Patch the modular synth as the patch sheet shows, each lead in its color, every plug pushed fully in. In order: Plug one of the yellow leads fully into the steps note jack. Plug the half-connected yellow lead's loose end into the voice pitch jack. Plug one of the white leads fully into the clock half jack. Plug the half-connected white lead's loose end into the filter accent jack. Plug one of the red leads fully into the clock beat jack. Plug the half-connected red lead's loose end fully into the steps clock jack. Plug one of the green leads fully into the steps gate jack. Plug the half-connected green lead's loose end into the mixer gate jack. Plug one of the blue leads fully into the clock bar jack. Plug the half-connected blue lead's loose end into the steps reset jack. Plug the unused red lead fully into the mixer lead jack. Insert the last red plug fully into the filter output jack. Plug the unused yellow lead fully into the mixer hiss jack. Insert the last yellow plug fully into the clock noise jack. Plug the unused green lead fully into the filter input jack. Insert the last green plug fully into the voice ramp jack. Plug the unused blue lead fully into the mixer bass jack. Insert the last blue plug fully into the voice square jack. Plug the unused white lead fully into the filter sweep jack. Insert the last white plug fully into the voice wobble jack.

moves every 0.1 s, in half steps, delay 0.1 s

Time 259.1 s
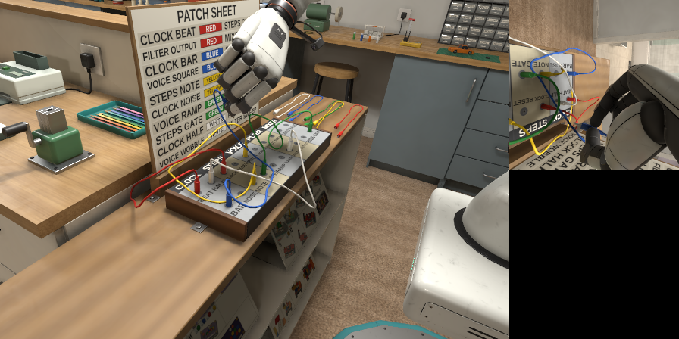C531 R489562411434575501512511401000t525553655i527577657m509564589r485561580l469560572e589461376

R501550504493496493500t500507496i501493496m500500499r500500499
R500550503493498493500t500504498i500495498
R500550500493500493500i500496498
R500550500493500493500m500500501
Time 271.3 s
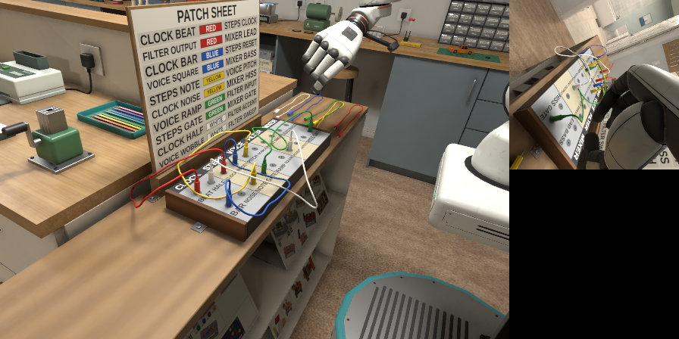C531 R546572474453588502463482409008t525546654i525588657m509562605r486557594l470555585e628461432

R520504509488530487500
R521506510488530487500
R521508513488530487500
R520508512488530487500
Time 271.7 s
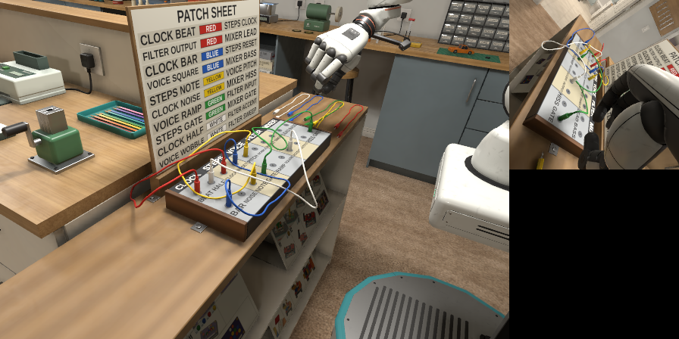C531 R551574476463593503441479422008t525546654i525588657m509562605r486557594l470555585e631460430

R520506512488530487500
R521506510486530488500
R521506510486530488500
R521508513486532488500
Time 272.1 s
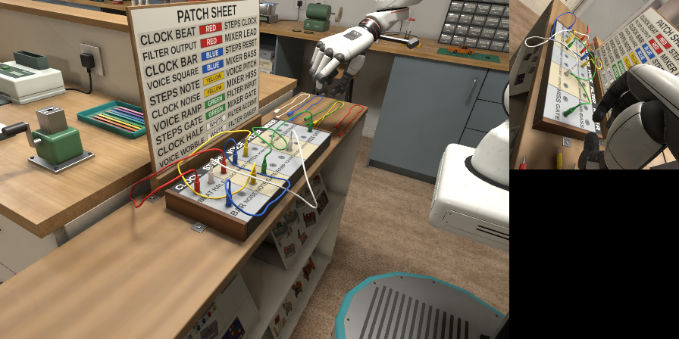C531 R556576479473596499423478440008t525546654i525588657m509562605r486557594l470555585e633459429

R521508513486532488500
R520508512487530490500
R521506513487530490500
R522506512486532491500
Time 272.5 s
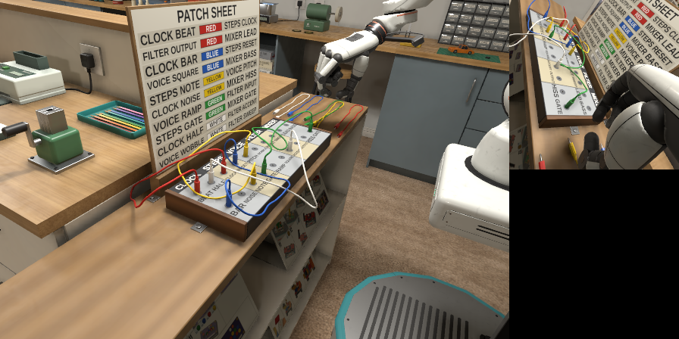C531 R561578482481598493408480466008t525546654i525588657m509562605r486557594l470555585e635458428

R522506512486532491500
R521506513486530491500
R521508513486530491500
R521508513487530493500
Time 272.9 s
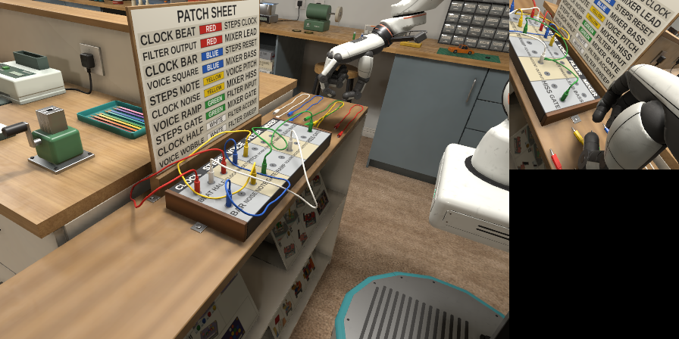C531 R565580484485598486402483489008t525546654i525588657m509562605r486557594l470555585e636458427

R522506512487532493500
R522506512486532494500
R522508512486532494500
R522508515486532494500
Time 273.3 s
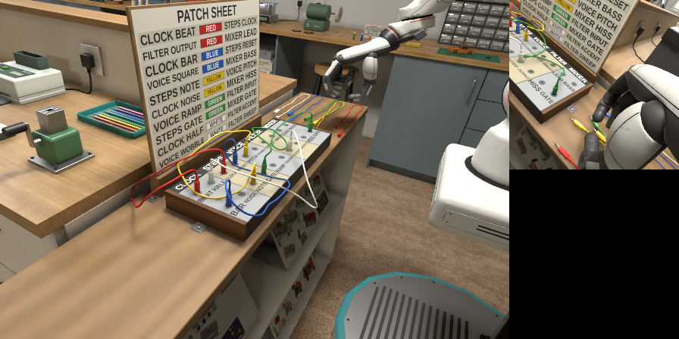C531 R570582486485597479402488515008t525546654i525588657m509562605r486557594l470555585e638458426

R522508515486532494500
R522516512485530493500
R518536510482526493500
R513556510480518494500
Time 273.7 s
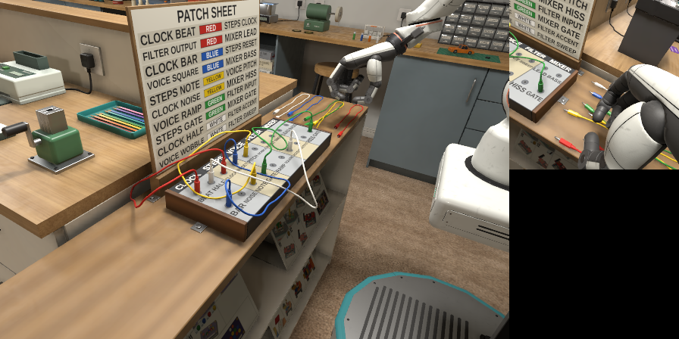C531 R575585489483594470408496539008t525546654i525588657m509562605r486557594l470555585e639458426

R505558509483510494500
R501546504489504494500
R500524500
R501506499500500500500
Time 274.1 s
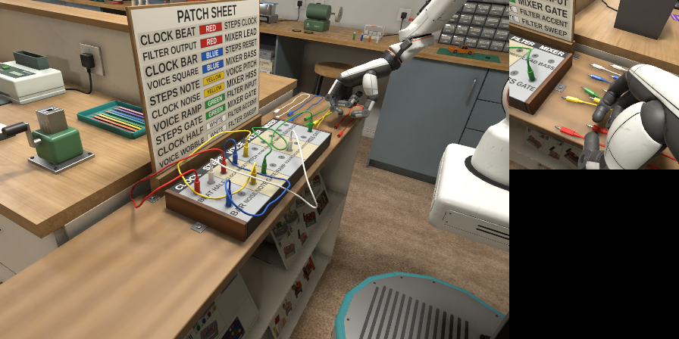C531 R576596490485590460411505545008t525546654i525588657m509562605r486557594l470555585e635462438

hold
hold
R490510484503502500500
R484520471504504501500
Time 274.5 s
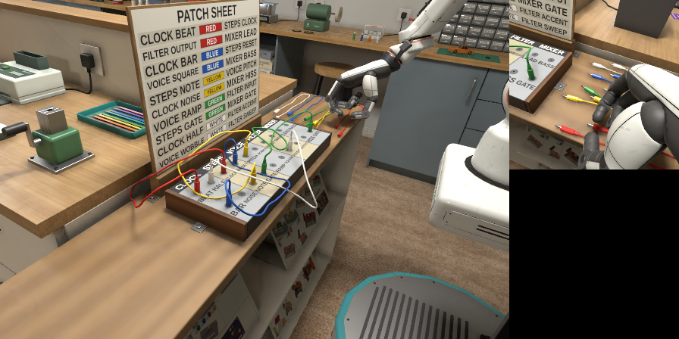C531 R576596490484590460411504546008t525546654i525588657m509562605r486557594l470555585e636462438

R482524467504504501500
R482524470503504500500
R486524477
R493522487499502499500
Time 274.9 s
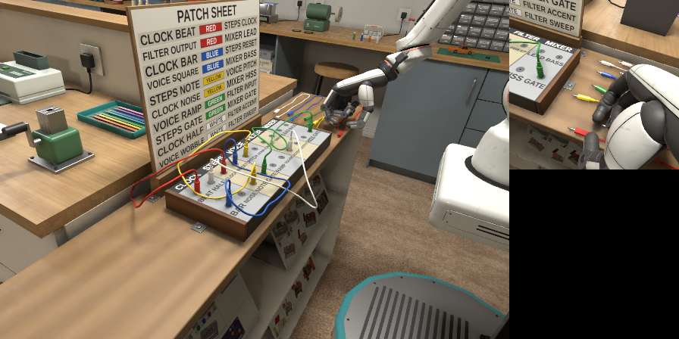C531 R572602483483591463412503548008t525546654i525588657m509562605r486557594l470555585e634461437

R497522494497502500500
R499522496497504500500
R500512497
hold
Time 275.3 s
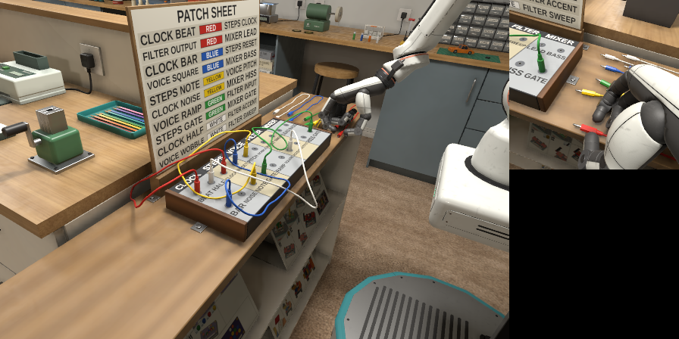C531 R571607482483591461413505550008t525546654i526588656m509562605r486557594l470555585e632463441

R501502499i499500501
hold
Rt500503500i500498501
R501502499t500505500i500496501
hold
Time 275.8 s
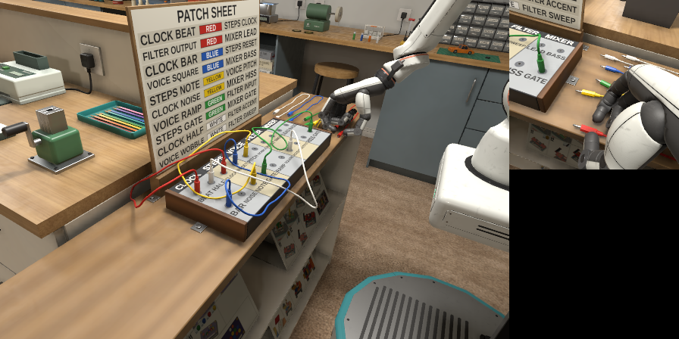C531 R571607482483591462413504550006t525547654i525587656m509562605r486557594l470555585e632463440

Rt499503500i500495500
Rt499497500i500495500
Rt500497500
Rt500497500i500496500
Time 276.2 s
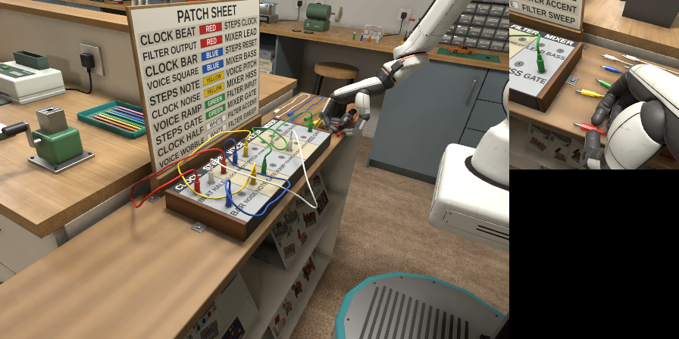C531 R571607482483591462413505550001t524549654i526581656m509562605r486557594l470555585e632463440

Ri500496500
Ri500496500
Ri500496501
Ri500496501
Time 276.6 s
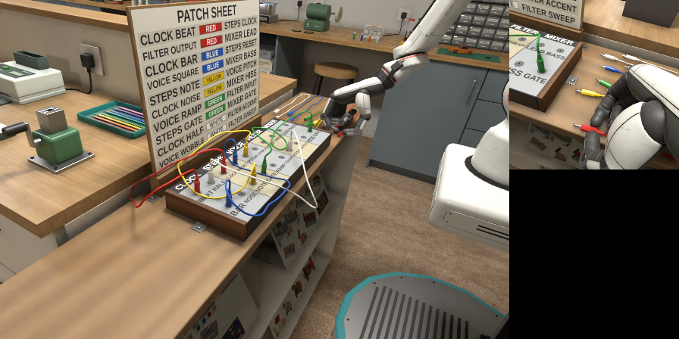C531 R571607482483591462413505550001t524548654i526577656m509562605r486557594l470555585e632463440

Rt500504500i500499500r500500499l500501499
Rt501506499i501498498m500500496r500500496l501500496
R501498496l501501496
R500492497t500505499i500497499m500500495r500500496l501501496
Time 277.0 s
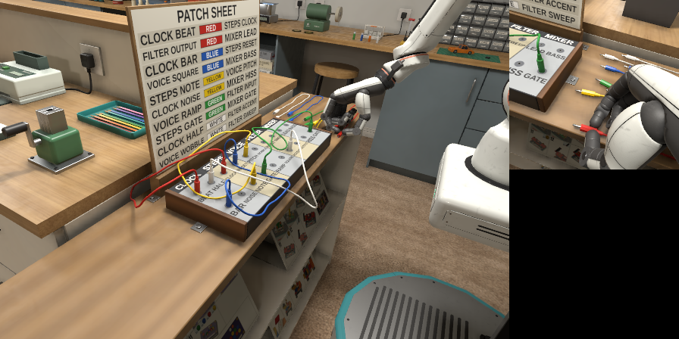C531 R571607482483591461413505550000t525550654i527576656m509562602r486557591l470555582e632463440

R500484500t500503499m500500495r499500496l501501496
R501480501t500502499i500498499r499500496
R504478504m500500496r500501496l500501497
R506478506m500500498l500501499
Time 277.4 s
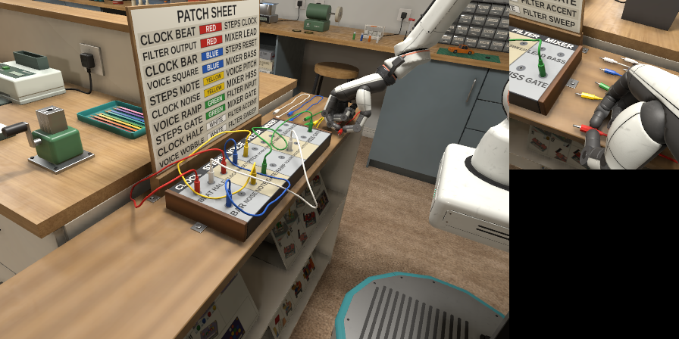C531 R571604482483591462413505550000t525551655i526576657m509562597r486557587l470557578e633462438

R505480509m500500499
R505482509
R504490504
hold
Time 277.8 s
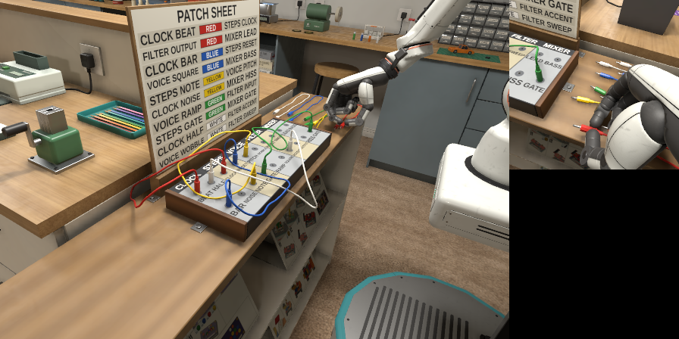C531 R572600484483591462413505550000t525551654i526576656m509562596r486558585l470557577e634461435

hold
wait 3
R499500499
hold
hold
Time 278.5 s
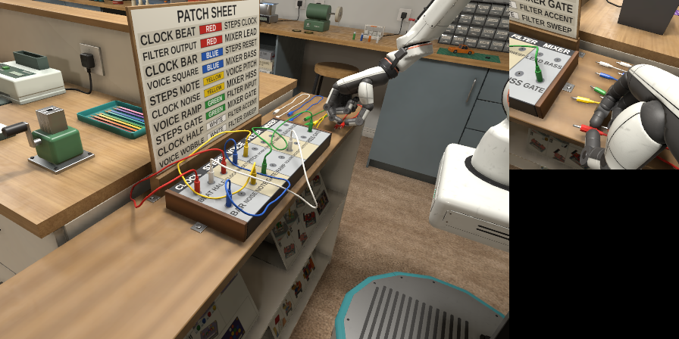C531 R572600484483591461413505550000t525551654i526576656m509562596r486558585l470558577e634461436

hold
R504472507507502502500t500503499i500497499r499501500
R510444516517504503500m500501498r499501498l500500499
R514420523525506503500t500505498i501496498m500501497r499501497l500501497
R512410527530506505500i501495497m500500496r500501496
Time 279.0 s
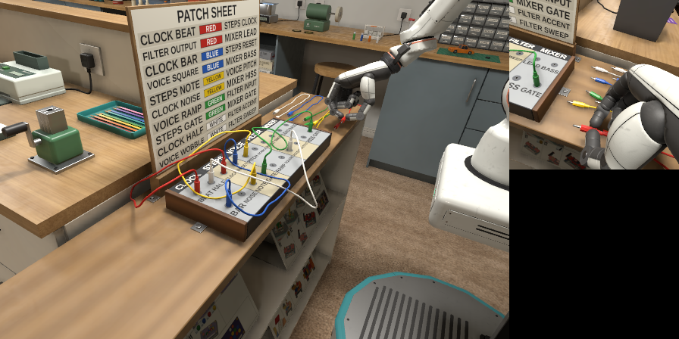C531 R573594486481593467414501551000t524551654i526576657m509562595r486559585l470558577e637459429

R501410521534502501500t500506497i501494496m500501496r500501497l500501497
R486420508535498496500t500507497i501493496r500501497l500501498
R462444489534492495500t501508497i502492496m500501498r500502498
R443462475534488492500t501509496
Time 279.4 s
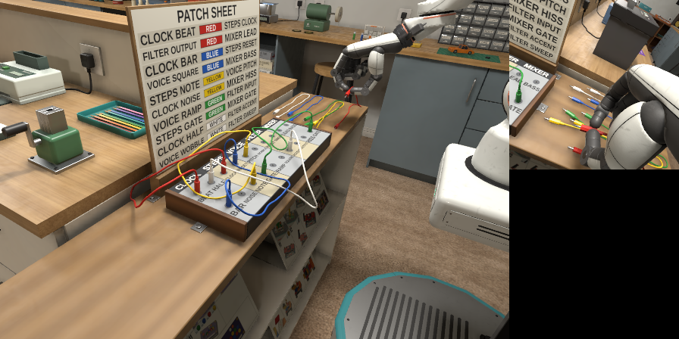C531 R572574492480598495415485551000t524551654i526576656m509564590r486560581l469559573e645455403

R433474465533484491500t501510496i502491495l501500499
R430476462533484491500m500500499
R429476460533484494500
R426472457533484494500
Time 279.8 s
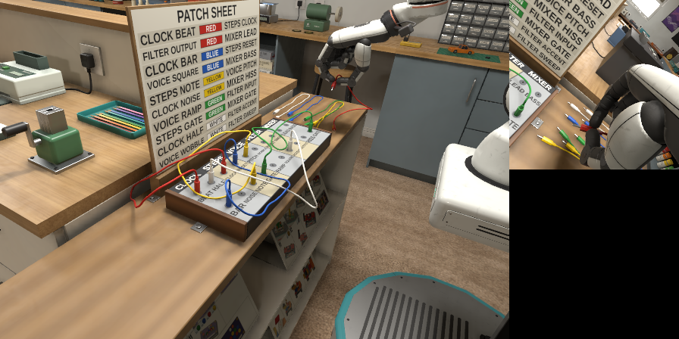C531 R559569487487598516409482538000t525551655i527576657m510564590r486561580l469559572e650456397

R422470456533484494500
R419470456534484495500
R420480455531486495500
R416484450531486495500
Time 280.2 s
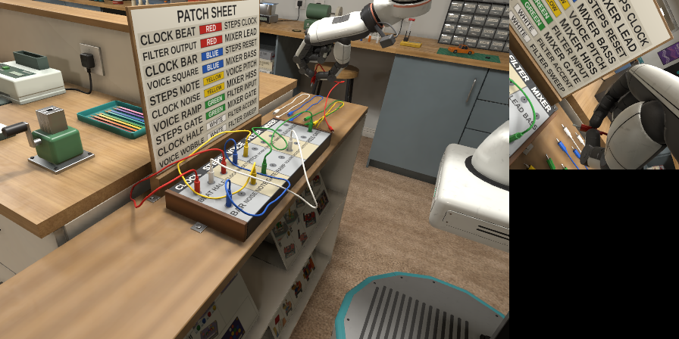C531 R543563479490591539405480522000t525551655i527576657m510564589r486561580l469559572e654456399

R422496456528488492500
R431512463523490489500
R454532475513494490500
R475544488504496490500
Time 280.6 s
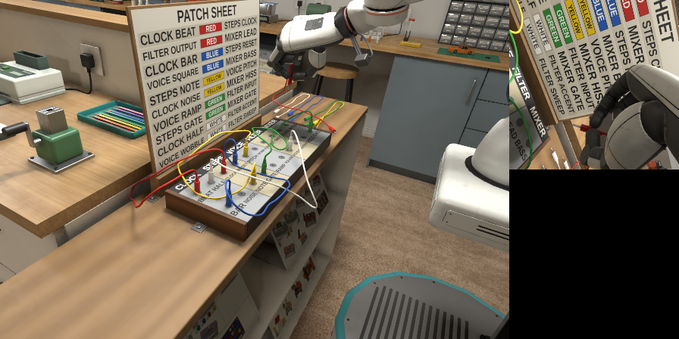C531 R525564471493581558402485510000t525551655i527576657m510564589r486561580l469559572e642455407

R490550496499498490500
R497552500497498491500
R497550500497498491500
R499550501496500490500t501508496i501492496r499500499
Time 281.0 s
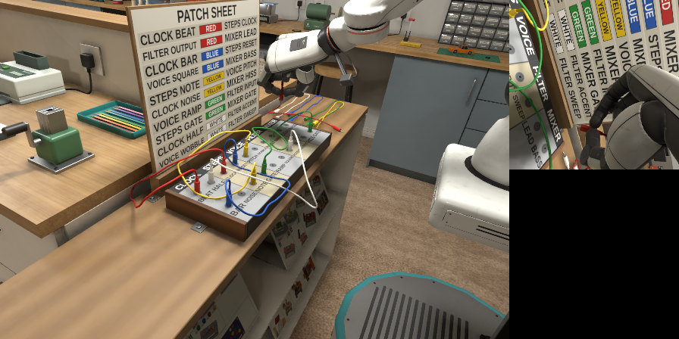C531 R523574470498581558401492509000t525551655i527576657m510564589r486561580l469559572e634456410

R500550500496500490500t501507497i501493497
R500542500496500493500t501508497i501492496
R500524500t500507497i501493496
Rt500506497i501494497
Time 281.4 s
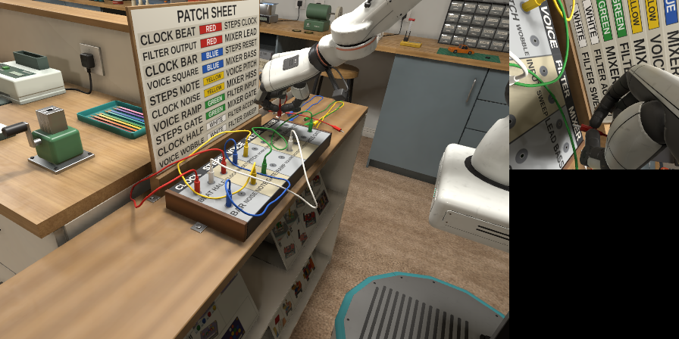C531 R522586470505583556400500509000t525551655i526576657m510564589r485561579l469559572e624458413

Ri501495497
Rt501504498i501496498
Rm500500501l500500501
Rr500500501
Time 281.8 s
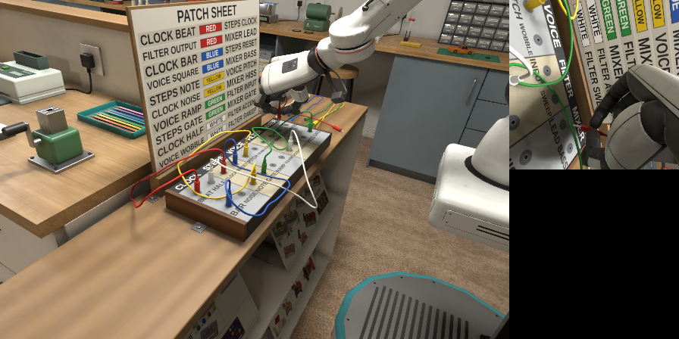C531 R523586470505583556400499509000t524551655i526576657m510564589r485561579l469559572e624458413

hold
R503498503
hold
R503498500
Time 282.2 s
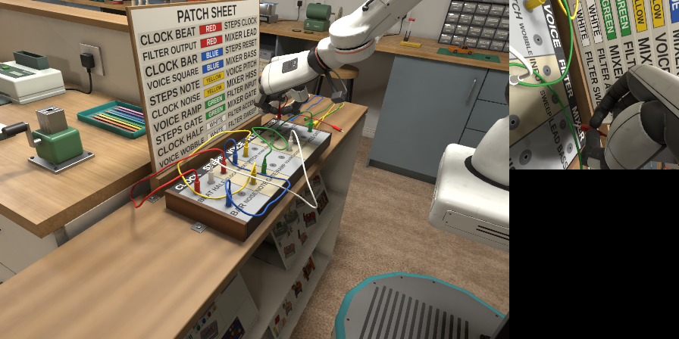C531 R523586470505583556400499509000t525551655i527576657m510564590r485561580l468559573e624458413

hold
hold
hold
hold
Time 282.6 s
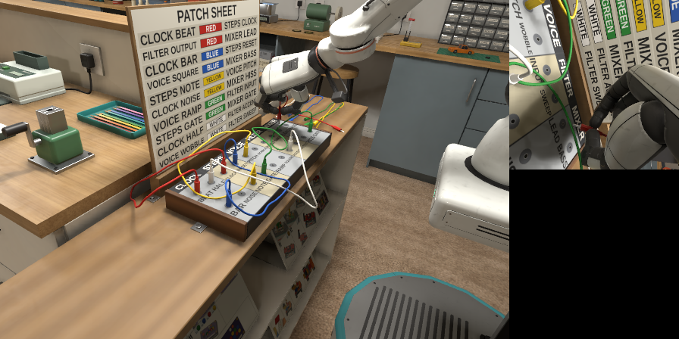C531 R523586470504583556400499509000t525551655i527576657m510564590r485561580l468559573e624458413

hold
hold
R503504503506500497500
R503508503511500497500
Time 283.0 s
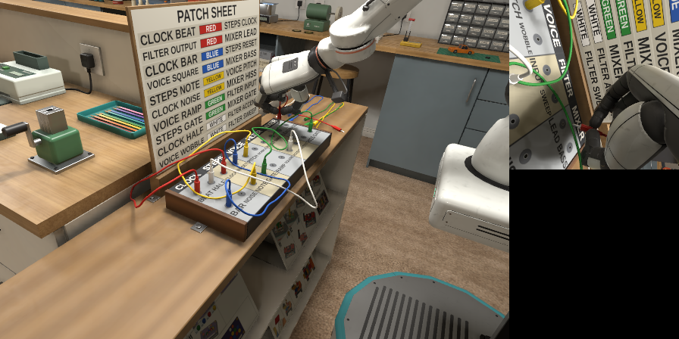C531 R523586470505583556400500509000t525551655i527576657m510564590r486561580l468559573e623458413

R503510500511500500500
R503512500508500500500
R501512501506500500500
R501512501
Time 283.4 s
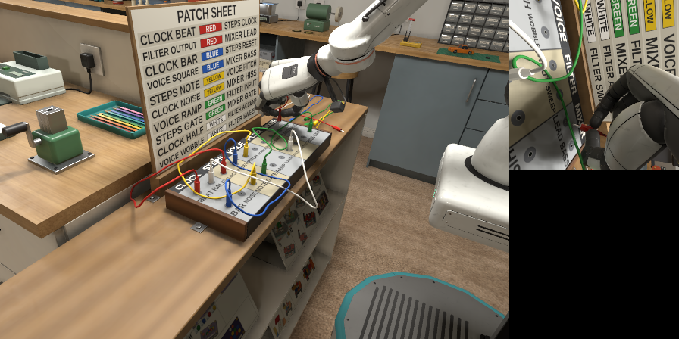C531 R523589471505578562400500509000t525551655i527576657m510564590r486561580l468559573e620459413

R503508500
R503502500500498500500
hold
Rt501506498i501494497l501500500
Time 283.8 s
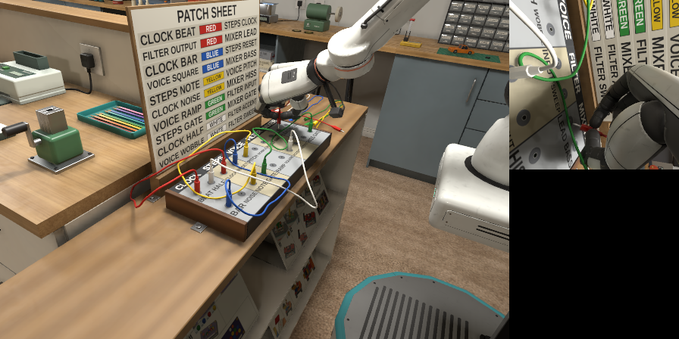C531 R523590471505578563400500509000t525551655i527576657m510564590r486561580l468559573e619459414

Rt500506498
R504498499t500507497r500500499
R504496496t500508497i501493496
R503498494t501507497m500500499l501500499
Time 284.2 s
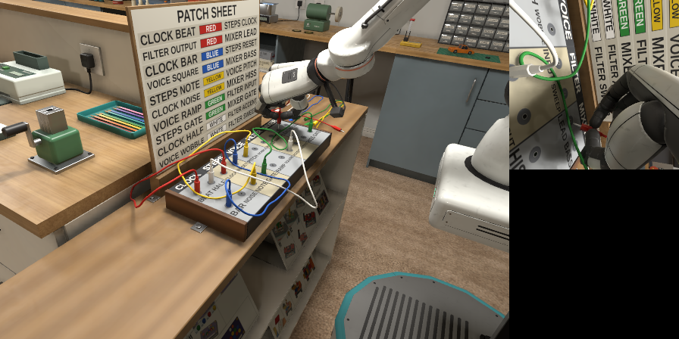C531 R523590471505578562400500508000t524551655i527576657m510564590r486561580l469559573e620459413

R502498493t501505498i501495498
R500500494m499500500l501500500
R502502496
R502502496t500506498i501495497m500500501
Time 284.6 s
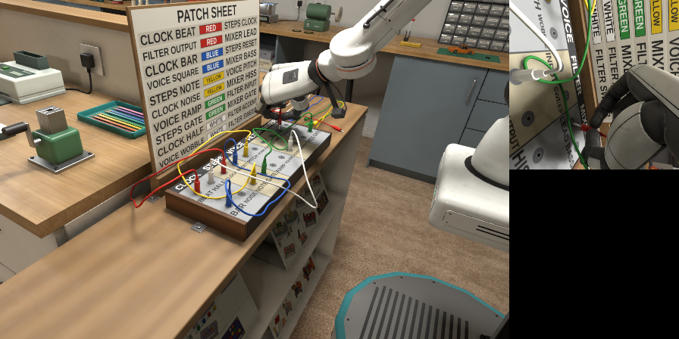C531 R523590469505578563400500508000t525551655i527576657m509564589r486561580l469559572e620459413

R501502496
R500500494503500500500
R502498490507500499500
R500498486510500499500
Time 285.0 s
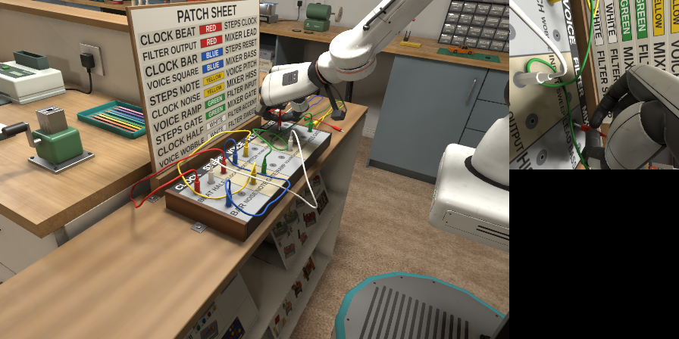C531 R523590468505577563400500508000t524552655i527576658m509564590r486561580l469559572e619459413

R499500484510502499500
R500502486510500499500i501494497
R500502486508500500500t502506497
R502502490506500500500t502507497i501493496
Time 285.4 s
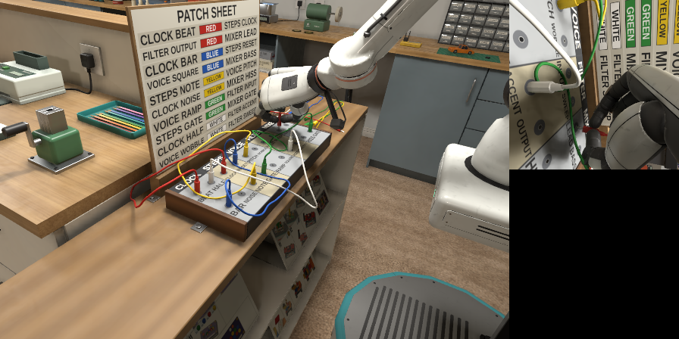C531 R523590465506573569400500508000t523552655i527576658m509564590r486561580l469559572e617460411

Rt502508496i501492495
Rt502509496i502491495m500500499
Rt502508496i502492495r500501499
Rt502507497i502492496
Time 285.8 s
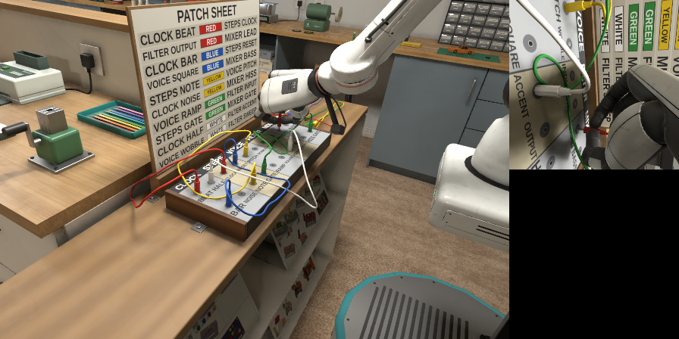C531 R523590464506571571400500508000t523552655i526576658m509564590r486561580l469559572e616460411

R504500499t502510495i501490494m500500501r499500500
R507504499t502513494i502487492
R507506499t502515493i502485491
R504510499t502517492i503483490m500500499
